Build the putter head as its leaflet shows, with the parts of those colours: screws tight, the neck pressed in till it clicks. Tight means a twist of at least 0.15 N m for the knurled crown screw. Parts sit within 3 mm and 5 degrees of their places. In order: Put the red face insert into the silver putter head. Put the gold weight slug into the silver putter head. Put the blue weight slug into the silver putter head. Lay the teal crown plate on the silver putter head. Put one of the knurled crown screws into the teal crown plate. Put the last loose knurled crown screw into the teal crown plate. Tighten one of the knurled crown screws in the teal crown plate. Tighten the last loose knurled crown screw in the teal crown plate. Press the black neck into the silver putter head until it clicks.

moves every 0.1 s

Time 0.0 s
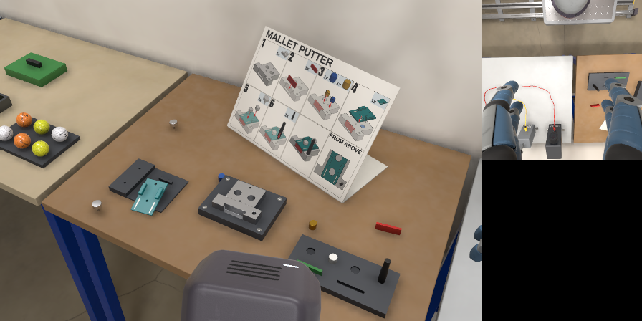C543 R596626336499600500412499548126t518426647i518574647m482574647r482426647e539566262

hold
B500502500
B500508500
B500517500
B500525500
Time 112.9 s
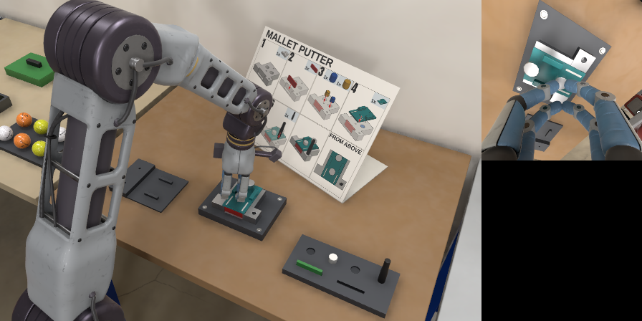C543 R495694437486599502490501401007t518489645i518512646m482507644r482493644e460573377

R502502506500547501500t500503499i500493497m500497499r500502499
R502502504500532500500t500506498i500488495m500492497r500508497
R501503502500515500500t500507498i500487495
hold
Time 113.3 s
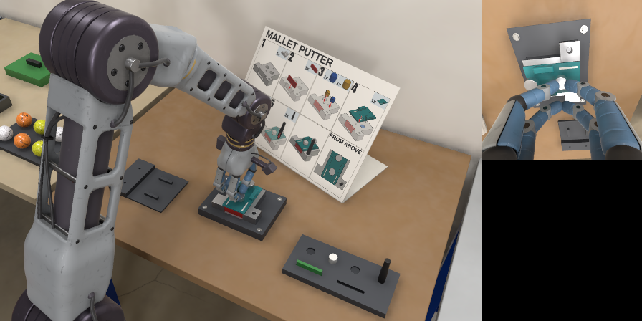C543 R496694438489599508445501416007t518489646i518512646m482506644r482494644e459573375

Rt501506498i500488496m500495498r500506498
Rt501504498i500490496m500497498r500503498
R500502500t501503499i500492497m500498499r500502499
R500500500t500499500i500498499m500503501r500496501
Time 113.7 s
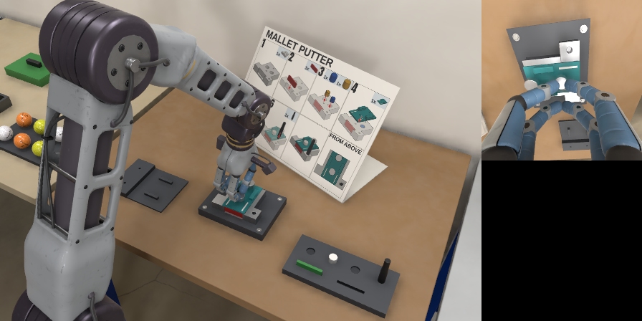C543 R496694438489599508445500416007t518489646i518512646m482507644r482494644e459573375

R500498499500493501500t500494501i500504500m500510502r500490502
R499498498500479500500t500492501i500507500m500511502r500489502
R499499496500463500500m500509502
R498500494500449500500m500505501r500495501
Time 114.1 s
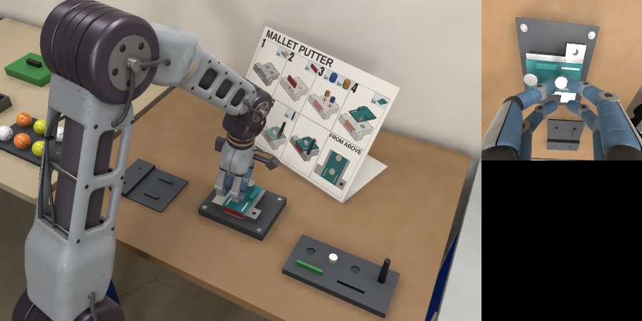C543 R496694437487599504471500404019t518482647i518517646m482516646r482484646e460573376

R500500492500441500500
R501499492500439500500
R503500493500438500500
R504500494500438500500
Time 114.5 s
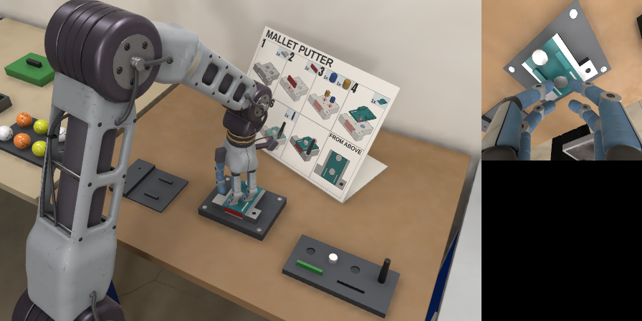C543 R496693434487599495544501410021t518481647i518519646m482518647r482482647e460574378

R506500495500438500500
R507500496500438500500
R508500498500438499500
R508500500500438499500
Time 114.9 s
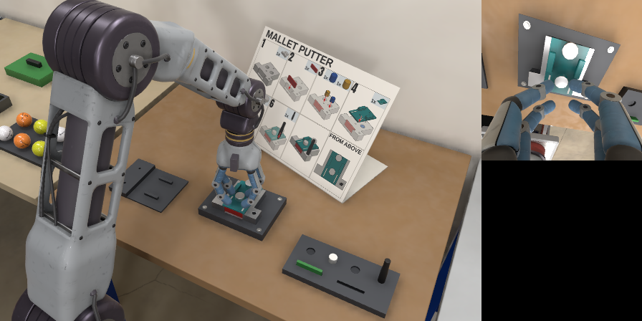C543 R499694432498599487599500489021t518481647i518519646m482518647r482482647e459574379

R508500501500438500500
R507500503499439500500
R506500505500439499500
R505500507500438499500
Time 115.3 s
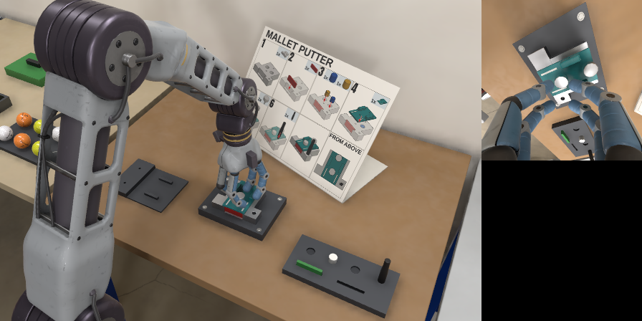C543 R503694433509599491572500570021t518481647i518519646m482518647r482482647e457573377

R504500507500438500500
R502500507500440500500
R501500507500442500500
R499499507500444499500
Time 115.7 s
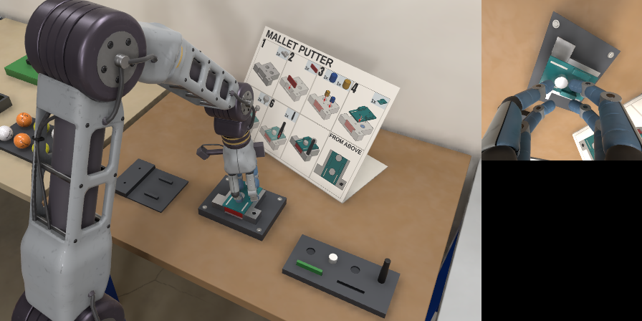C543 R504694436513599502493499600021t518481647i518519646m482518647r482482647e456572375

R498499507500446499500
R497500506500447500500
R496501505500448500500
R495500503500448500500
